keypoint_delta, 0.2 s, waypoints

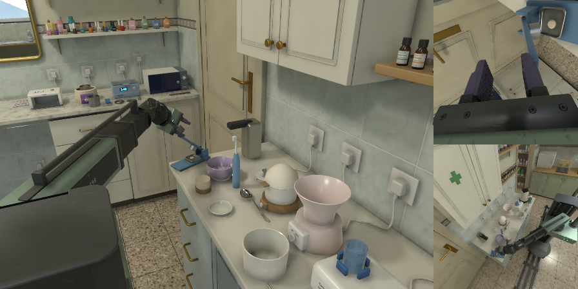R -150 482 1212, 56 62 54, -45 78 -43, 43. Base. Camera 652, -1 42 91, 100 3 0

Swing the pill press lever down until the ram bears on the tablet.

R499504500497515496487514486 B500500500
